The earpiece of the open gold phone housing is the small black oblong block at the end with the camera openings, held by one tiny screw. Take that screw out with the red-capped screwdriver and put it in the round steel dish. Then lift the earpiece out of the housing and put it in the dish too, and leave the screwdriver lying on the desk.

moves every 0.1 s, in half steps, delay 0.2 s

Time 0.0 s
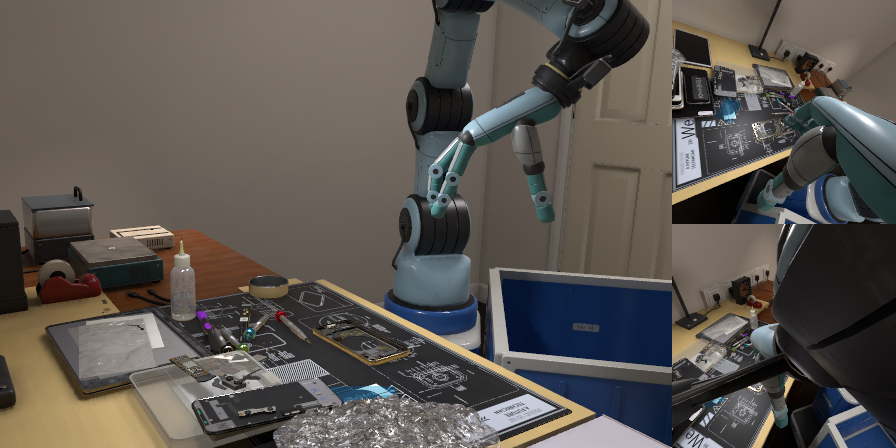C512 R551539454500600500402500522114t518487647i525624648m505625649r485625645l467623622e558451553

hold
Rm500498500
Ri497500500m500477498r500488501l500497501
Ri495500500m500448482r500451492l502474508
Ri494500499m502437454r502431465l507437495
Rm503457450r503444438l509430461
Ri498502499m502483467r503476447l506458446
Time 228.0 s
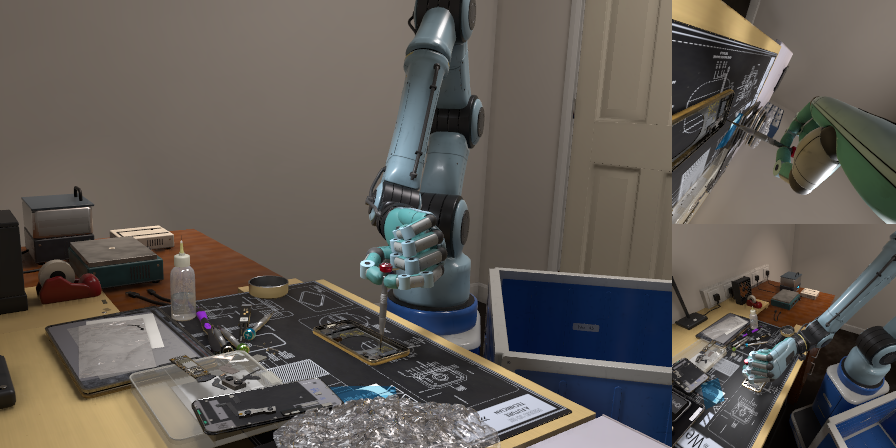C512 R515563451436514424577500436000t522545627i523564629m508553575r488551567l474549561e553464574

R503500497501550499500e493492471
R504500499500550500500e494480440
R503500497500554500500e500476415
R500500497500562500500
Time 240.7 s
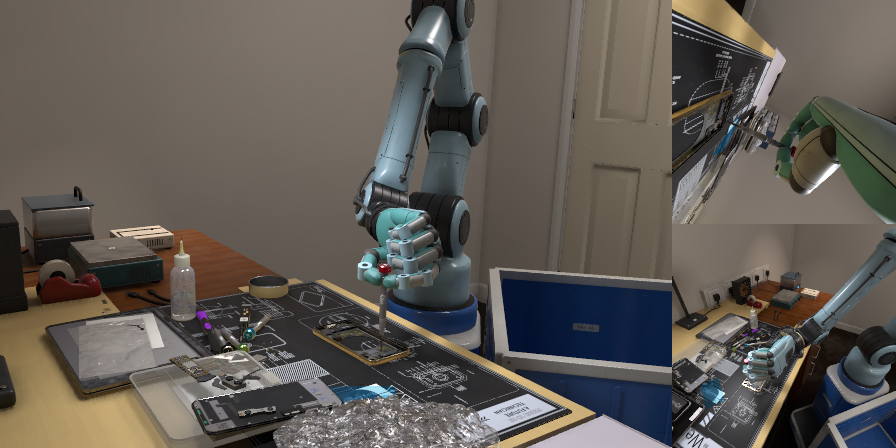C512 R515563451443515420581497442000t521545627i523564629m508553575r488551567l474549561e551464571

R506500500500552500500
R504500499500552500500e495492469
R503502497501552499500e497480435
R503502497500556500500e502476411
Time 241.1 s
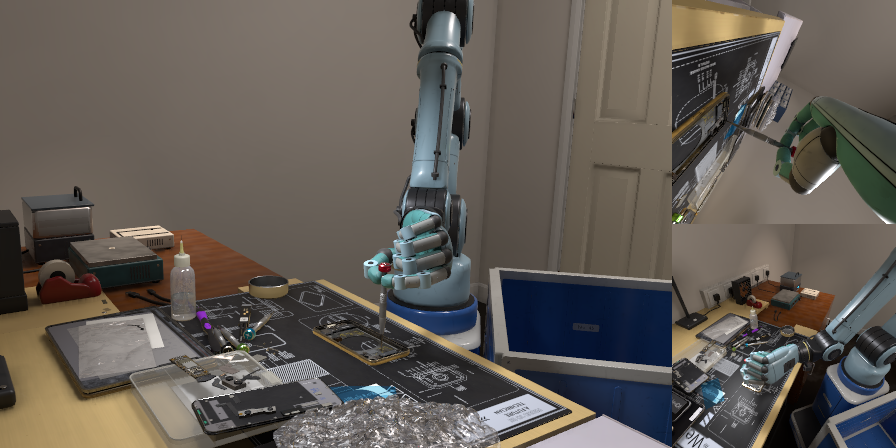C512 R514563452421515441559496420000t521545627i523564629m508553575r488551567l474549561e553466576

R500500497500562500500
R502500496501568501500
R503500494501576501500
R504500496501582501500
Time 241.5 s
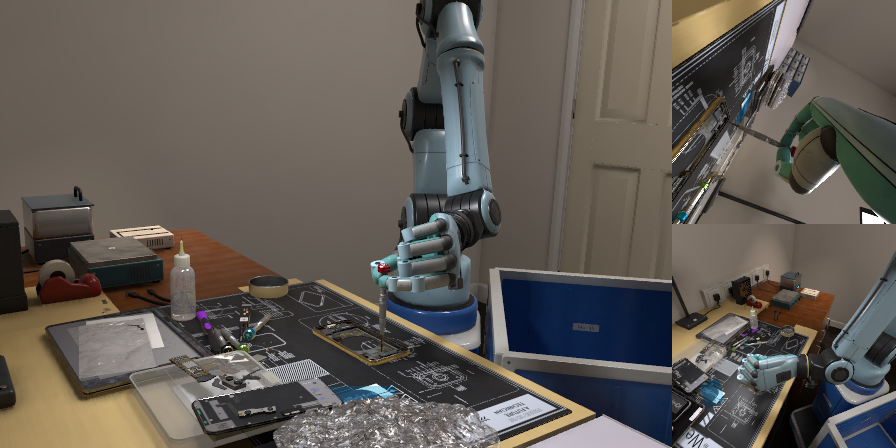C512 R514563453406516470529496404000t521545627i523564629m508553575r488551567l474549561e553463564

R504500496501580501500
R506502497501574501500
R506504497501562501500
R504504499501550501500
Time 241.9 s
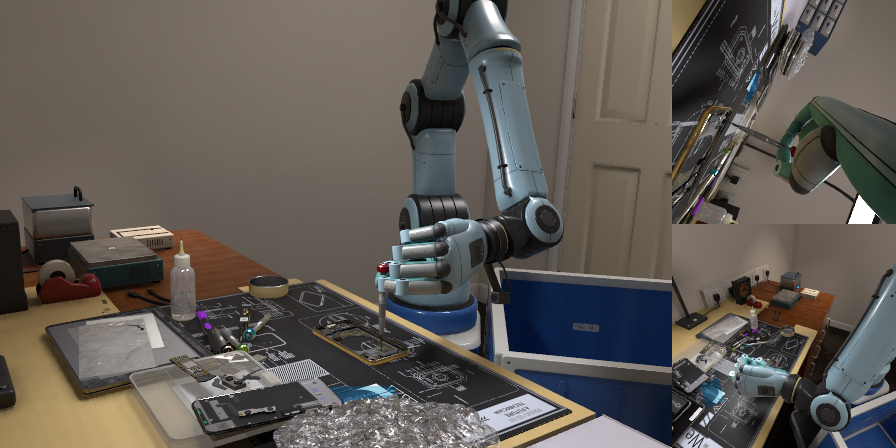C512 R513563454403516516484496401000t521545627i523564629m508553575r488551567l474549561e559465544

R503502497501532501500
hold
R501498499499506501500
R501500501
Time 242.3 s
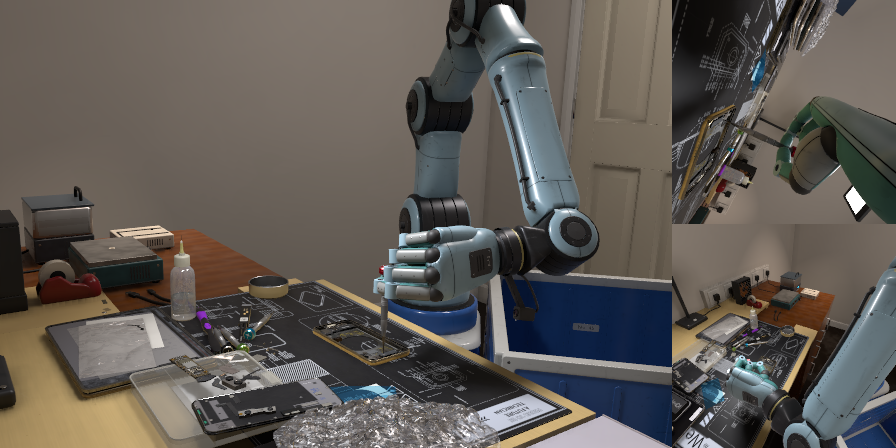C512 R514564455410516542457497410000t521545627i523564629m508553575r488551567l474549561e563469530

hold
hold
hold
R500498500
R499498499
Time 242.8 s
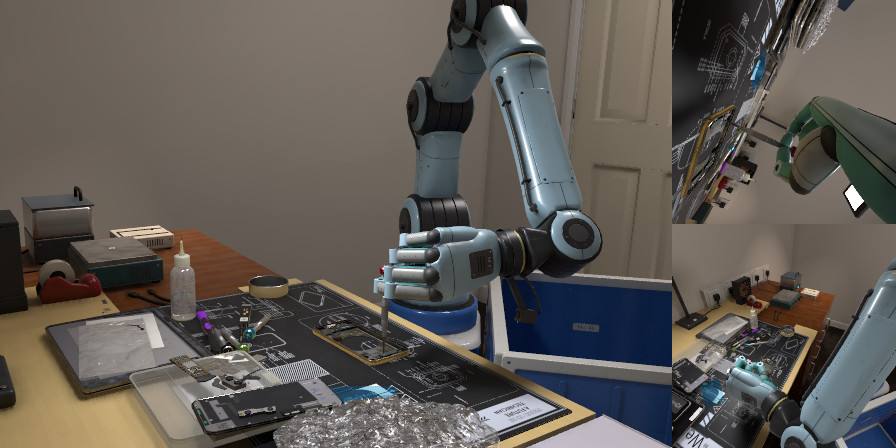C512 R515564455411516543456496410000t521545627i523564629m508553575r488551567l474549561e563470528

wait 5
R503500500
hold
hold
hold
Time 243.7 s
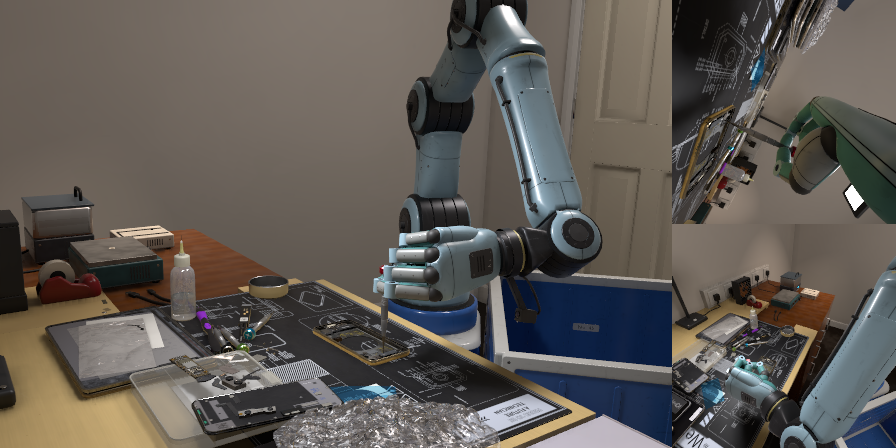C512 R515564455411516543456496410000t521545627i523564629m508553575r488551567l474549561e563470528

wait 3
R500502500
R500504500
R500506500
hold
hold
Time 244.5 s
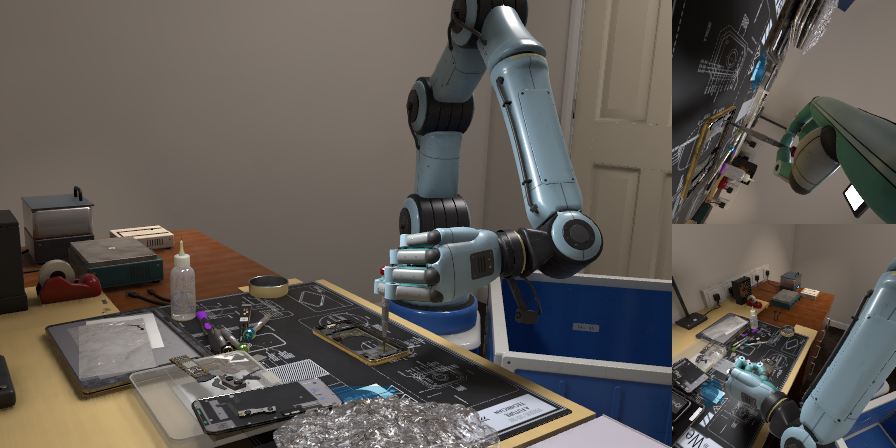C512 R515564455411516543456496410000t521545627i523564629m508553575r488551567l474549561e563470528

R500502503
hold
hold
R500502500
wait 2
R500502500501492501500
R501502501501484501500
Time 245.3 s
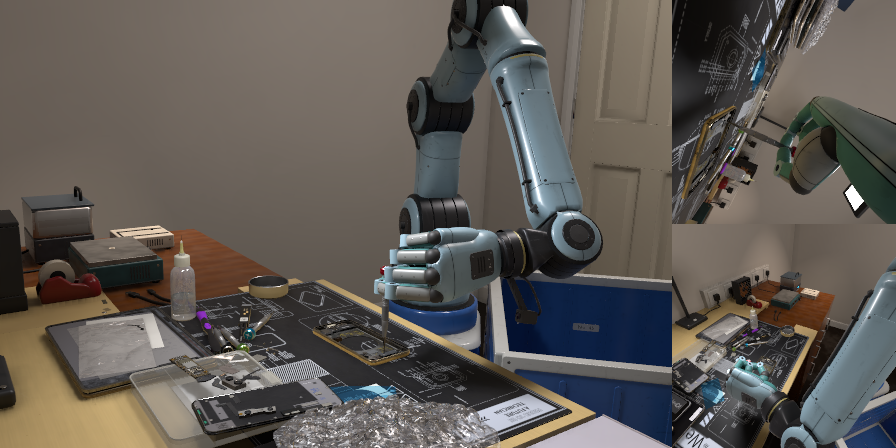C512 R515564455411516543456496410000t521545627i523564629m508553575r488551567l474549561e563470528

R501504504500472500500
R503504503500462500500
R501504504500454500500
R500504503500452500500
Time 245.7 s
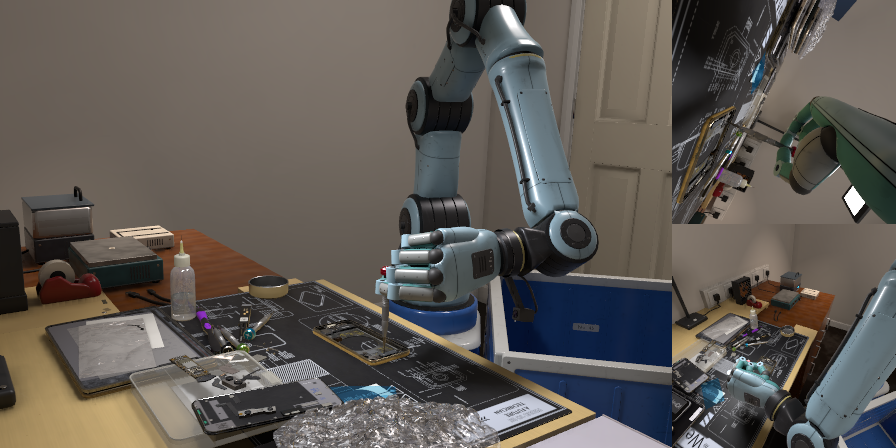C512 R515564455408515536463496407000t521545627i523564629m508553575r488551567l474549561e563469531

R498502504500450500500
R497504503501450499500
R498504504501450499500
R500504506500452500500
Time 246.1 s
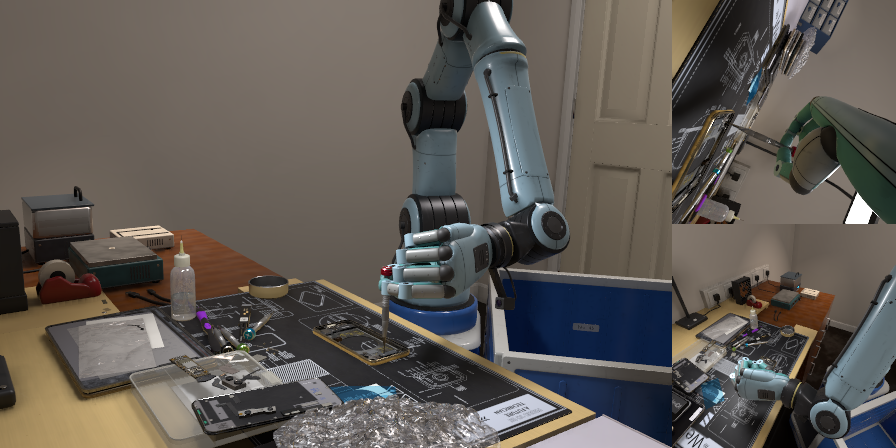C512 R515564454402515509490496401000t521545627i523564629m508553575r488551567l474549561e560465542

R500504506500452500500
R500504506500450500500e477500578
R498504504500450500500
R500502506500450500500
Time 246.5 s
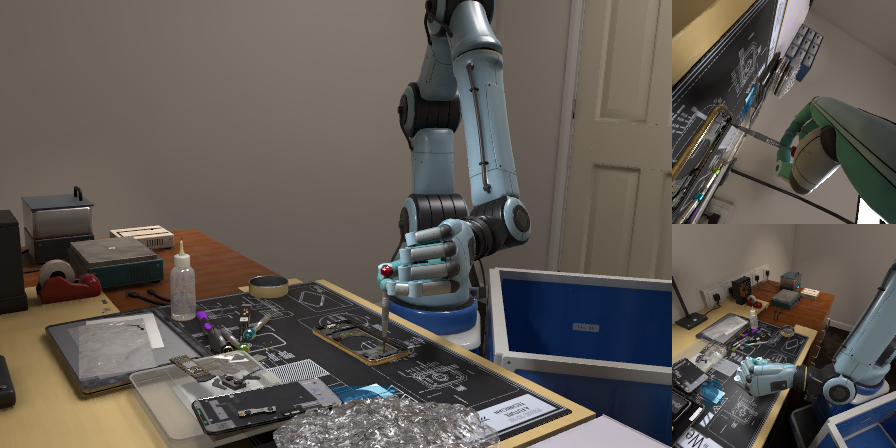C512 R515564453403515480519496402000t521545627i523564629m508553575r488551567l474549561e556463555

R498504504500450500500
R498504504501450499500
R497504503501450499500
R497502503503452500500
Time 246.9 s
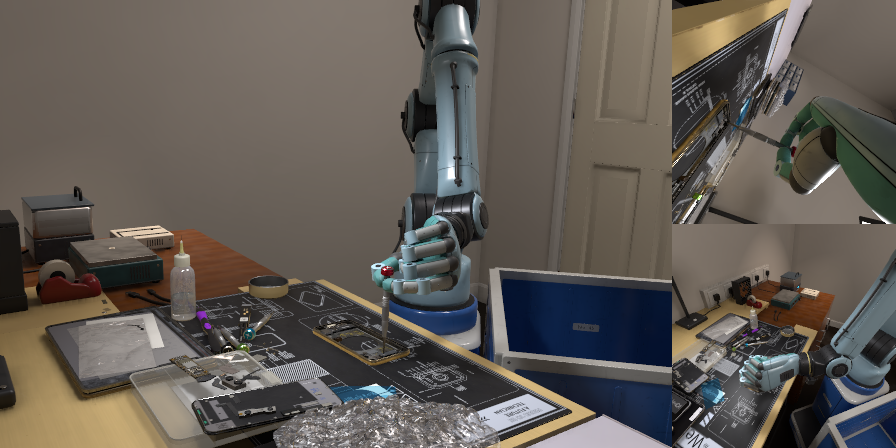C512 R515564452413515453547496412000t521545627i523564629m508553575r488551567l474549561e553463567

R498502504501452501500
R498502504500450500500
R498504504500450500500
R496504501501450499500
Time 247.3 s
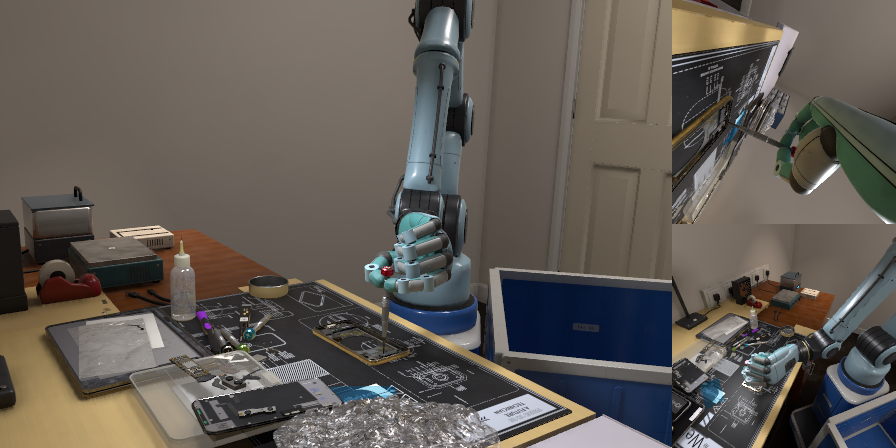C512 R516564451430515430570496429000t521545627i523564629m508553575r488551567l474549561e552464572

R496504501501450499500
R496504501501450499500
R497502503500452500500
R496502501500452500500
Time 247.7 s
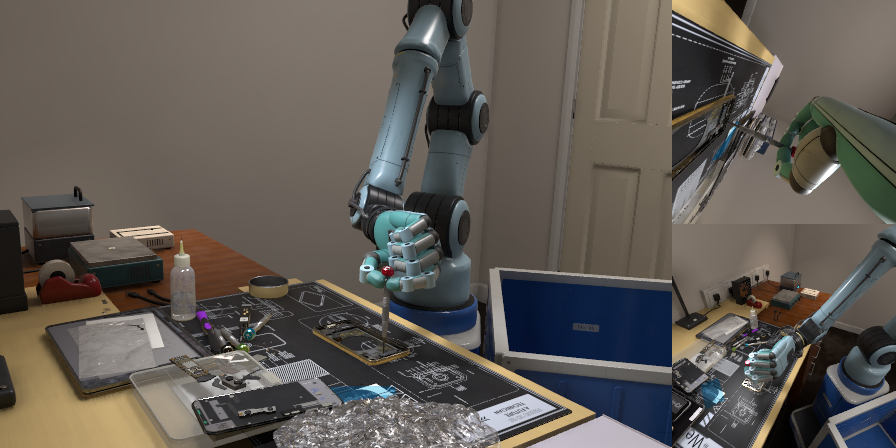C512 R517564451454515413588496453000t521545627i523564629m508553575r488551567l474549561e549463567

R496502501500452500500
R496504501500450500500
R496502501500450500500
R496502501500450500500
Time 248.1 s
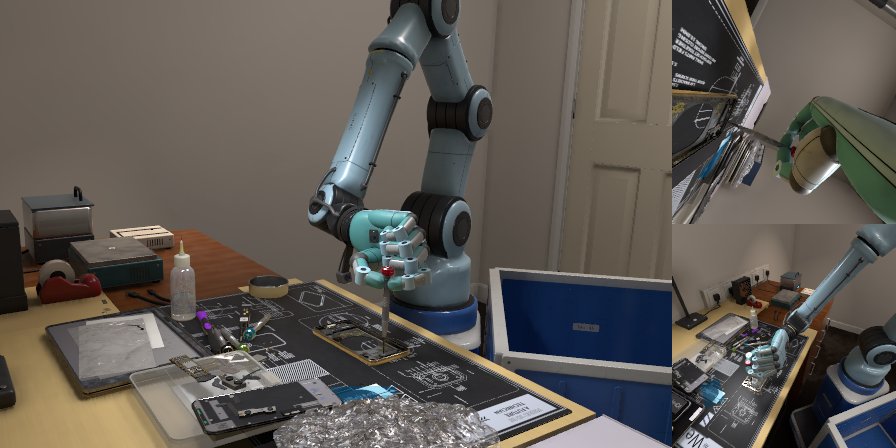C512 R518564451480515403598497480000t521545627i523564629m508553575r488551567l474549561e540464559

R496502498501450499500
R496502498501450499500
R494502497501452499500
R494502500499452499500
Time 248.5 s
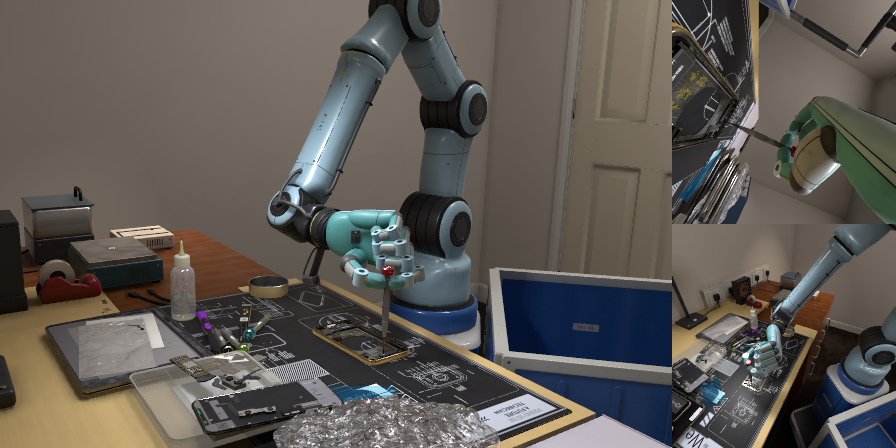C512 R518564451509516402600497509000t521545627i523564629m508553575r488551567l474549561e530466551

R496502501499450499500
R499504499500450500500
R499502499500450500500
R497502497500454500500
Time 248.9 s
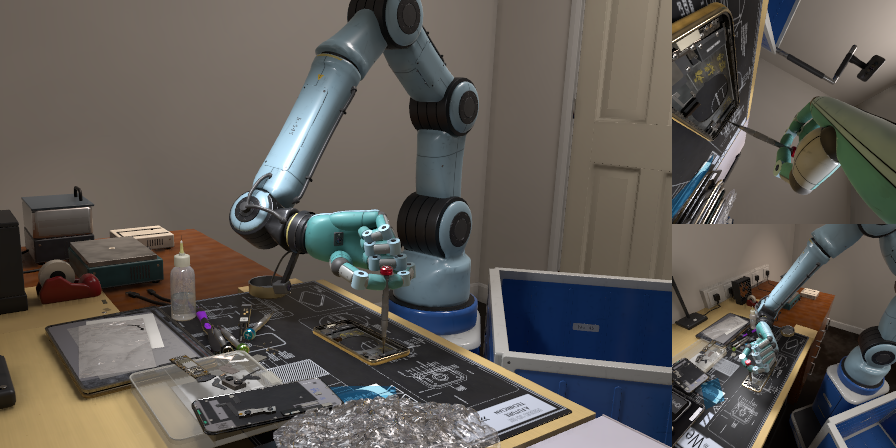C512 R519564451537516409593496537000t521545627i523564629m508553575r488551567l474549561e520470542

R497502497500468500500
hold
R501502499500494500500
hold
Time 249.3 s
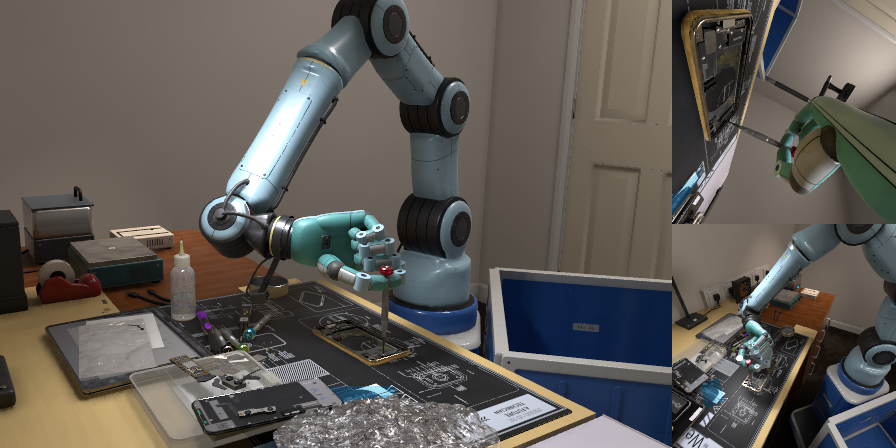C512 R520564452560516422580496560000t521545627i523564629m508553575r488551567l474549561e514475533

hold
hold
R500494500
R499488501499502499500
R499488501499512499500
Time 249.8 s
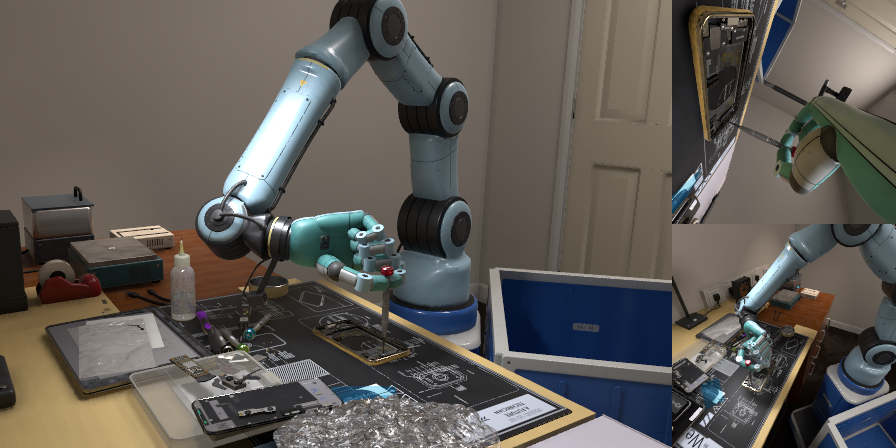C512 R520564451562516423578496563000t521545627i523564629m508553575r488551567l474549561e513475532

R500492500500524500500
R503496500500542500500
R503498500500554500500
R504498502500568500500
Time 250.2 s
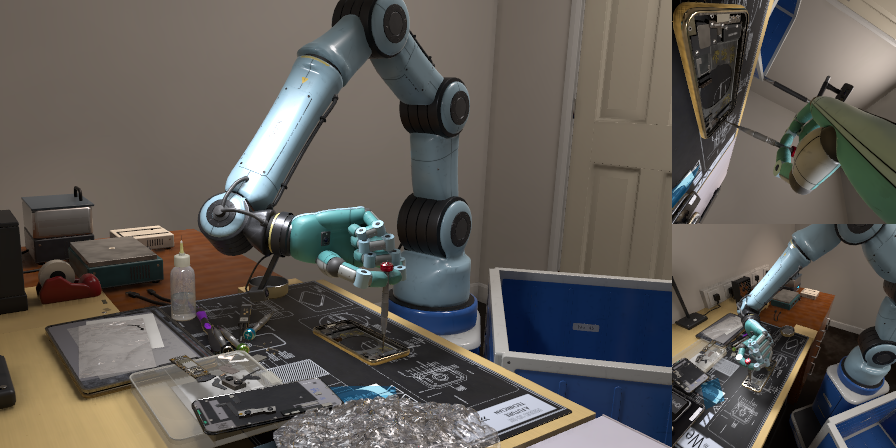C512 R520563451558516420582496558000t521545627i523564629m508553575r488551567l474549561e515474535

R504500502500578500500
R504498502499588501500
R504500502499594501500
R503500503500590500500
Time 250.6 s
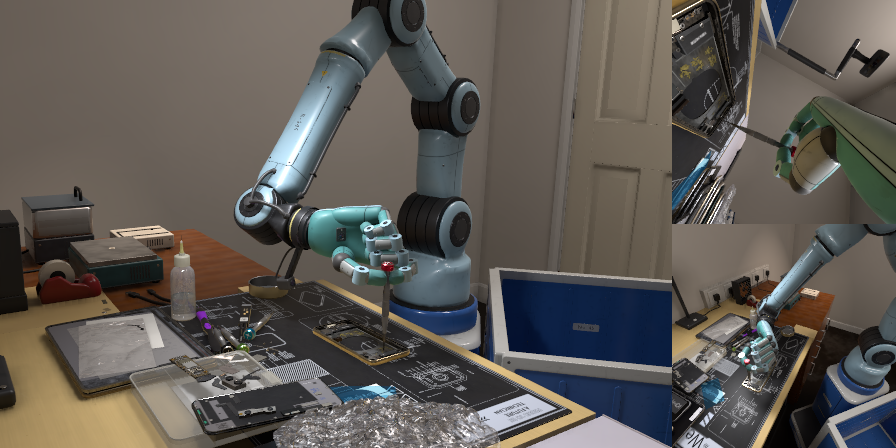C512 R519562450524515404597496524000t521545627i523564629m508553575r488551567l474549561e525468547

R504502504500582500500
R503500506500576500500
R503500506500568500500
R501500504501560499500
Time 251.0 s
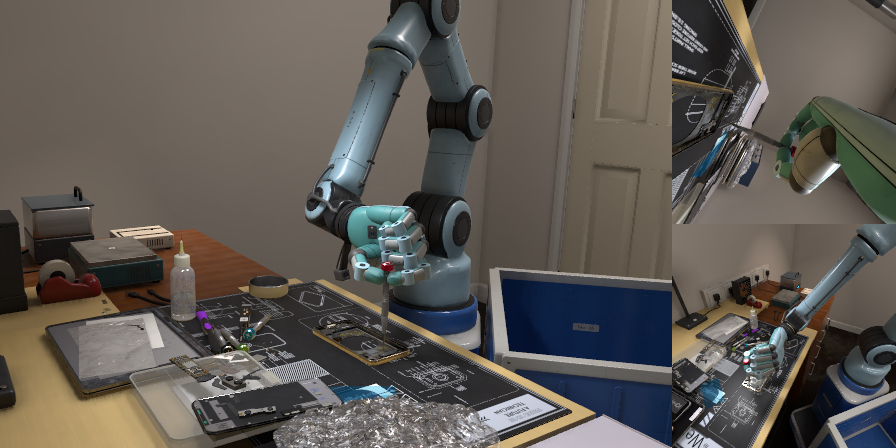C512 R517562450473515405596496472000t521545627i523564629m508553575r488551567l474549561e543463562

R501502501501554499500e532514555
R504500499500552500500e520514542
R504500499500552500500
R504500499500552500500
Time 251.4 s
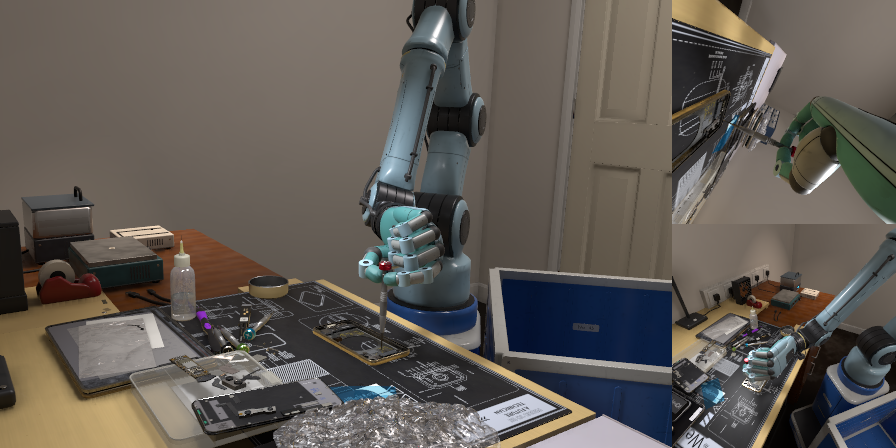C512 R515562451439515422578496438000t521545627i523564629m508553575r488551567l474549561e552464573

R506500500500552500500e495492469
R506500497501552501500e498480436
R503502497501556501500e503478412
R502502496501562501500e515488399
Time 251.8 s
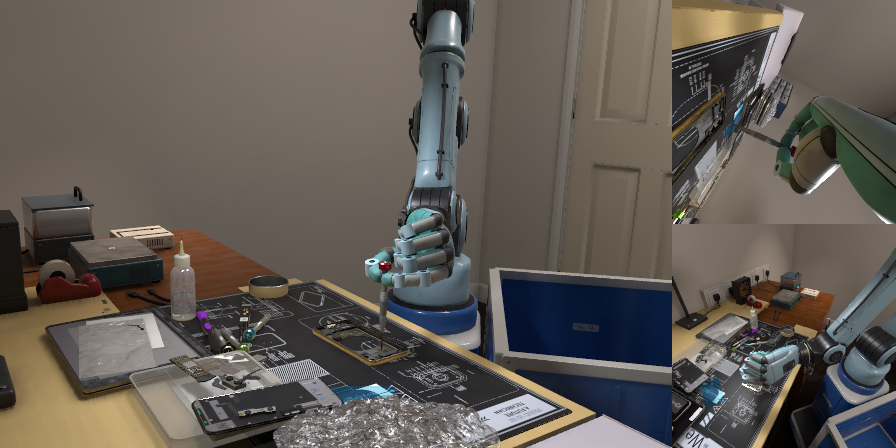C512 R515562451418515444556495417000t521545627i523564629m508553575r488551567l474549561e553465575

R500500497500570500500
R503500497500576500500
R504500496501580501500
R504502496501580501500
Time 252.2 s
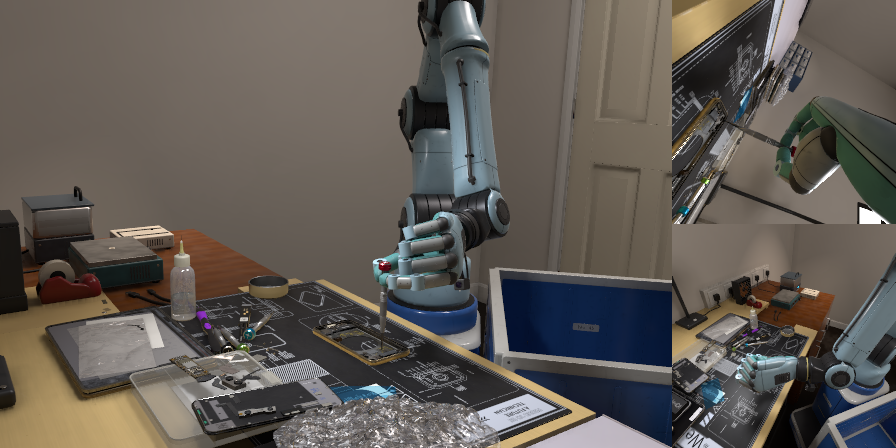C512 R514563452404516476524495403000t521545627i523564629m508553575r488551567l474549561e555462559

R504502496501574501500
R504502499501562501500
R504502499501550501500
R503500497501532501500
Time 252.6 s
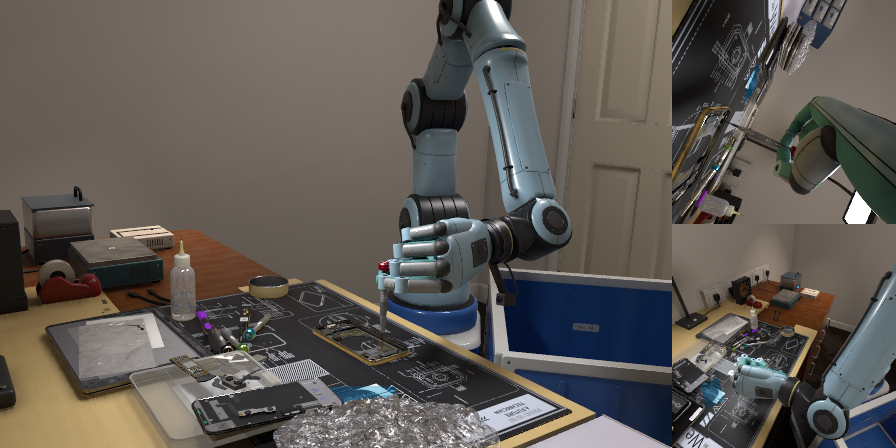C512 R514563454404516521478495403000t521545627i523564629m508553575r488551567l474549561e561466539

R500500497500518500500
R501498499500506500500
R500500500
hold
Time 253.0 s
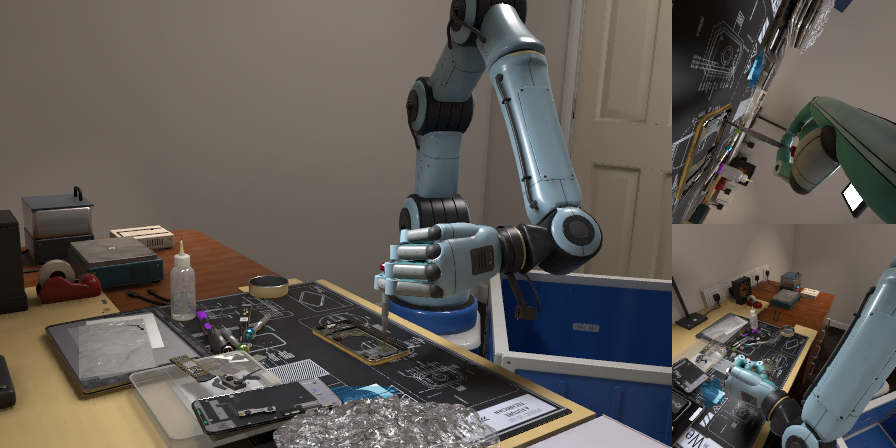C512 R515563455411516542456496410000t521545627i523564629m508553575r488551567l474549561e563469529

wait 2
R500504500
R500508500
hold
R500504500
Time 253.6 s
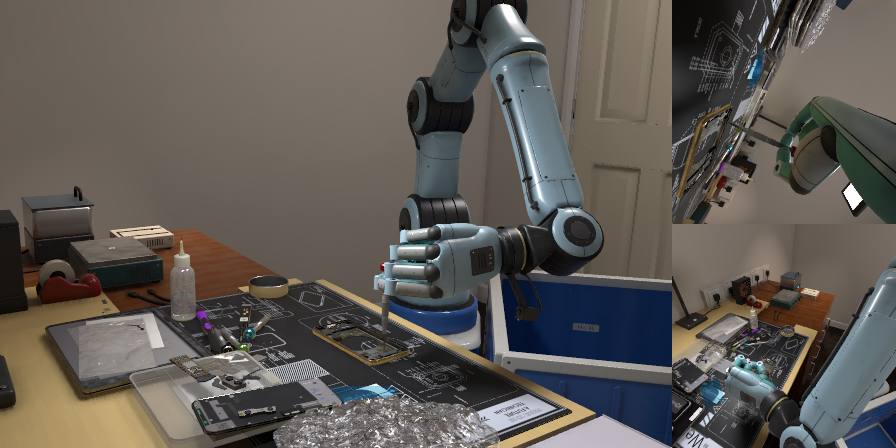C512 R515563455411516543456496410000t521545627i523564629m508553575r488551567l474549561e563469528

hold
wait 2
R500502500
R499504501
hold
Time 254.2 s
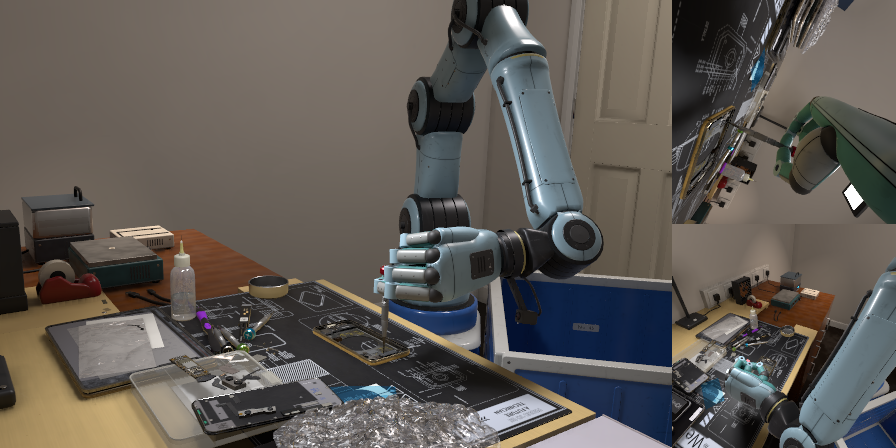C512 R515564455411516543456496410000t521545627i523564629m508553575r488551567l474549561e563470527

R500504500
hold
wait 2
R500502503500494500500
R500502503500484500500
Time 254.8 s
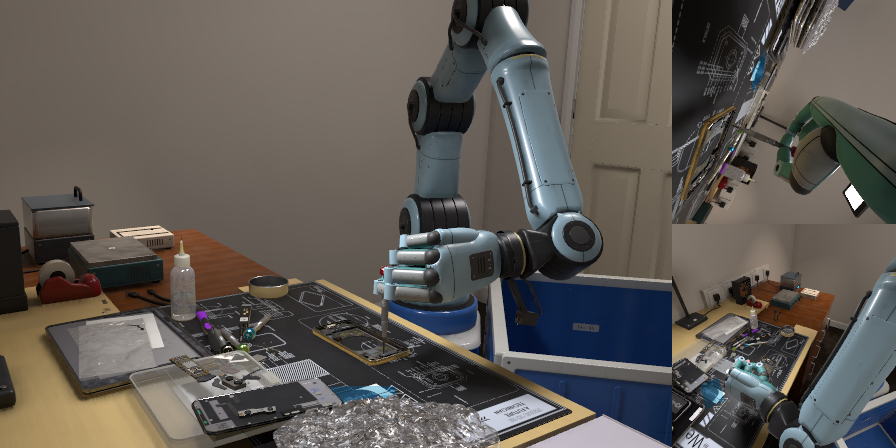C512 R515564455411516543456496410000t521545627i523564629m508553575r488551567l474549561e563470527

R500504503500472500500
R501504504499462501500
R503502506499456501500
R501502504500454500500
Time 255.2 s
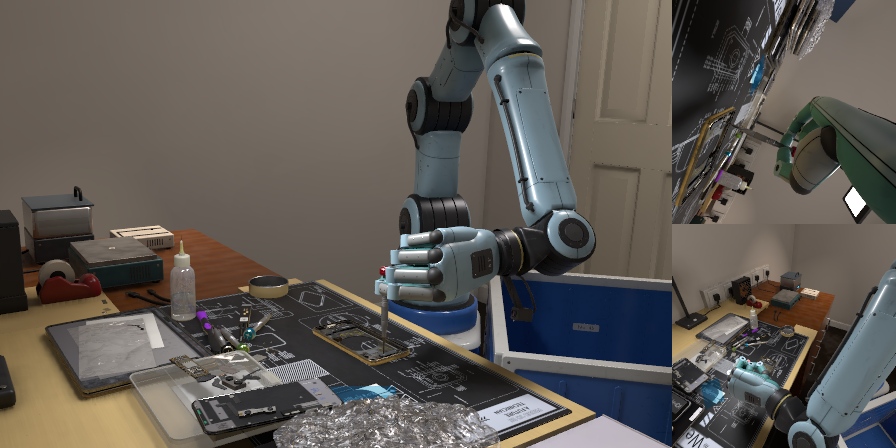C512 R514564454407516534465495406000t521545627i523564629m508553575r488551567l474549561e563469530

R500504506500454500500
R500504506500454500500
R500504506500454500500
R500504506500452500500
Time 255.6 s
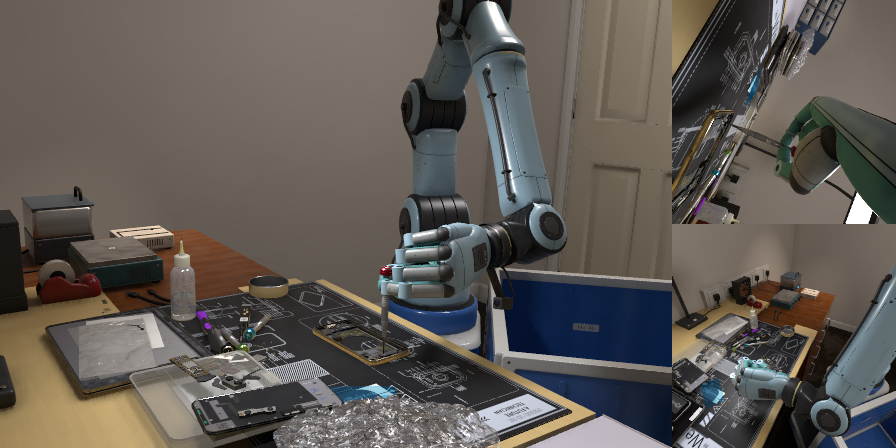C512 R514564454401515508491495401000t521545627i523564629m508553575r488551567l474549561e560465541

R498504504500452500500
R500504506500452500500
R500504506500454500500e479500571
R500504506500454500500
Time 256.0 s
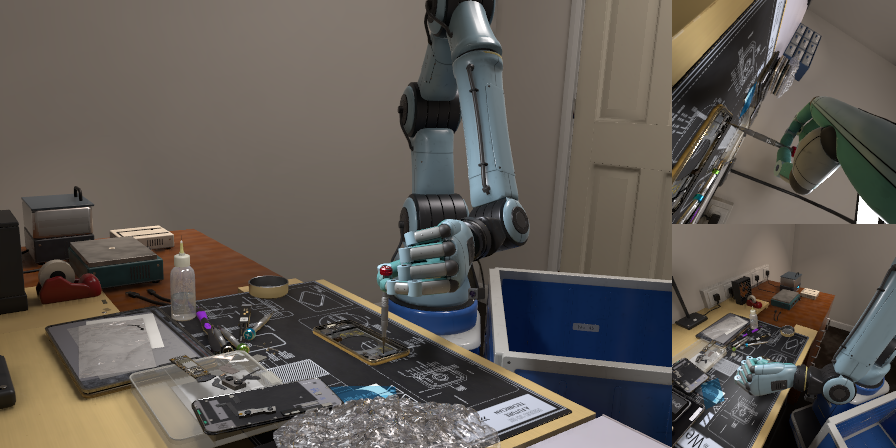C512 R514564453403515480519494402000t521545627i523564629m508553575r488551567l474549561e556463553

R500502503500452500500
R497504503501452499500
R497504503501452499500
R498504504503454500500
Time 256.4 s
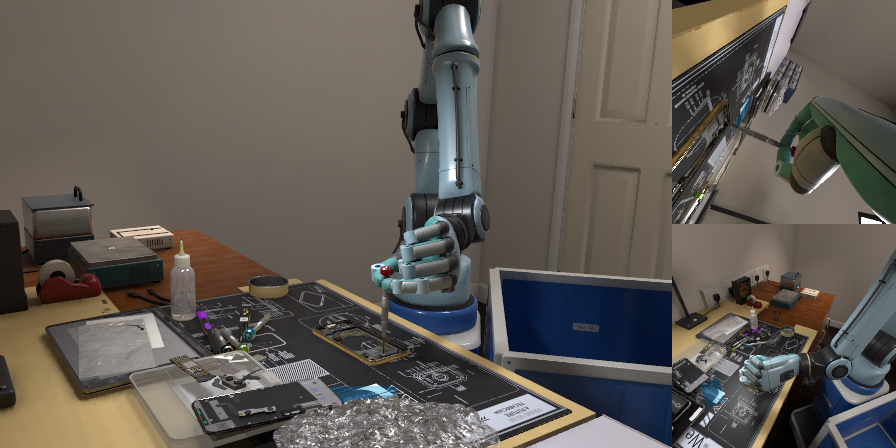C512 R515564452412515454545494411000t521545627i523564629m508553575r488551567l474549561e553463565

R500504506501454501500
R498502504500454500500
R498504504500452500500
R497504503501452499500
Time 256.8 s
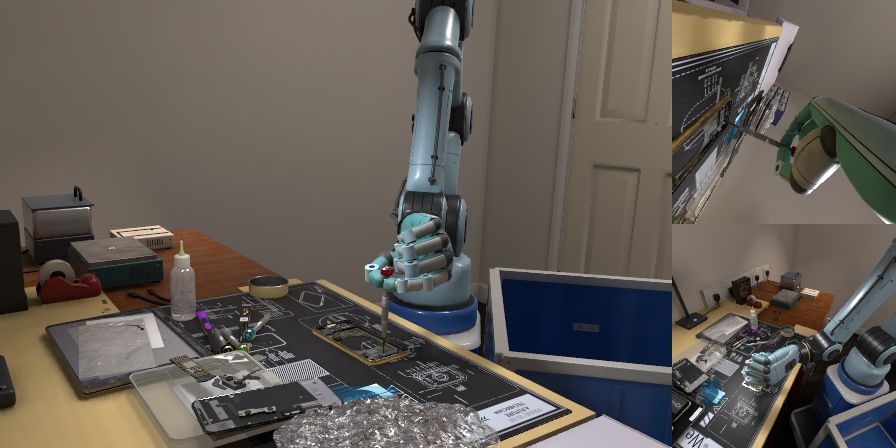C512 R515564451428515432568495427000t521545627i523564629m508553575r488551567l474549561e552463571

R497504503501452499500
R496504501501454499500
R497504503500454500500
R497502503500454500500t504513494
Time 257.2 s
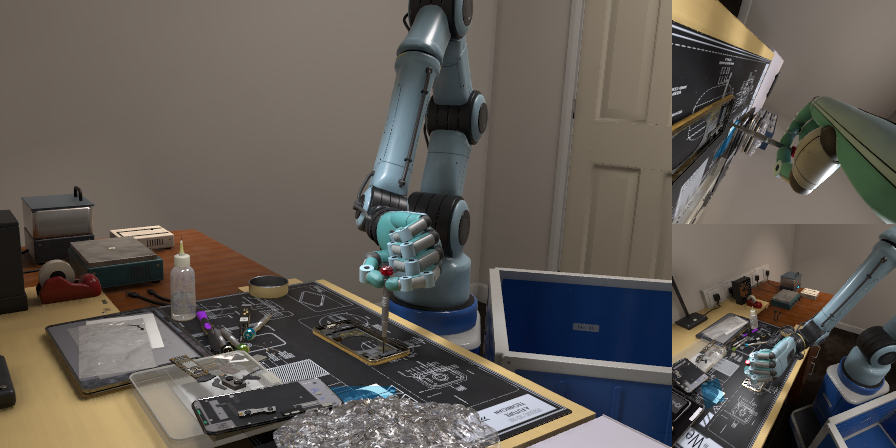C512 R516564451450515415586494449000t521545627i523564629m508553575r488551567l474549561e550463568

R497502503500452500500
R496502501500452500500
R496504501500452500500
R497504500500454500500
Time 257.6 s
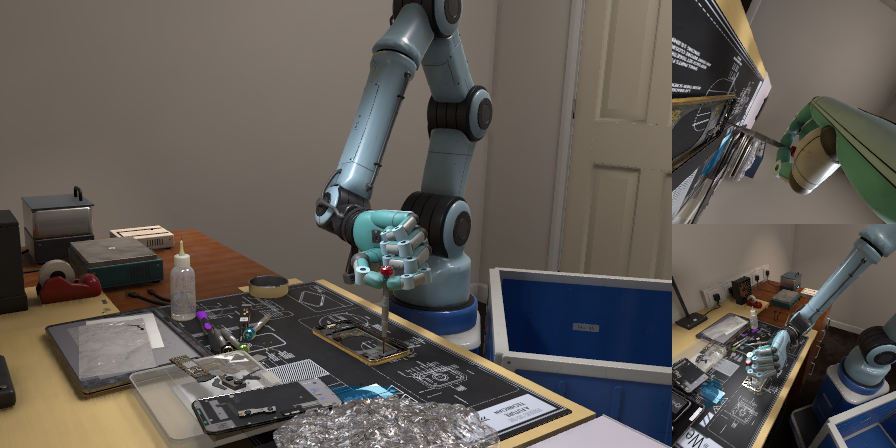C512 R517564451475515404596495474000t521545627i523564629m508553575r488551567l474549561e542463561

R496504498501454499500
R496502498501454499500
R497502500500452500500
R499502501500452500500
